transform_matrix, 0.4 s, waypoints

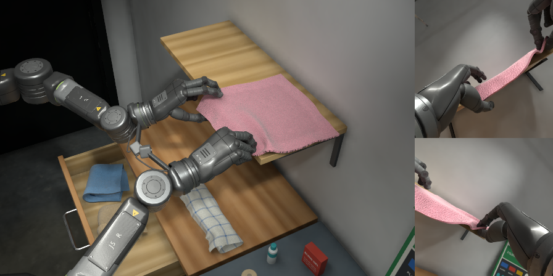R 718 -345 1120, 85 6 -53, 53 4 85, 0, tips 15 36 125, 24 49 125, 9 50 126, -10 43 56, -22 42 51. L 729 -156 1097, 91 -22 -34, -33 8 -94, 60, tips 15 -10 125, 24 -85 125, 6 -85 125, -10 -40 66, -22 -39 59. Base. Camera 348 -911 1771, 32 66 -68, 89 -45 -1
right matrix: -0.068 0.528 0.846 0.718 0.998 0.036 0.058 -0.345 0.000 0.848 -0.529 1.120; gripper: 0.000; thumb: 0.015 0.036 0.125; index: 0.024 0.049 0.125; middle: 0.009 0.050 0.126; ring: -0.010 0.043 0.056; little: -0.022 0.042 0.051
left matrix: -0.236 -0.333 0.913 0.729 -0.972 0.082 -0.221 -0.156 -0.002 -0.939 -0.343 1.097; gripper: 0.060; thumb: 0.015 -0.010 0.125; index: 0.024 -0.085 0.125; middle: 0.006 -0.085 0.125; ring: -0.010 -0.040 0.066; little: -0.022 -0.039 0.059
base: 0.000 0.000 0.000

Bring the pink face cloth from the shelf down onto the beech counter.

right matrix: -0.082 0.526 0.847 0.718 0.997 0.047 0.067 -0.346 -0.005 0.849 -0.528 1.119; thumb: 0.018 0.061 0.115; index: 0.021 0.038 0.121; middle: 0.005 0.039 0.119; ring: -0.010 0.042 0.057
left matrix: -0.236 -0.333 0.913 0.730 -0.972 0.082 -0.221 -0.156 -0.001 -0.939 -0.343 1.100; gripper: 0.046; thumb: 0.015 -0.017 0.124; index: 0.024 -0.076 0.125; middle: 0.006 -0.077 0.125; little: -0.021 -0.039 0.059
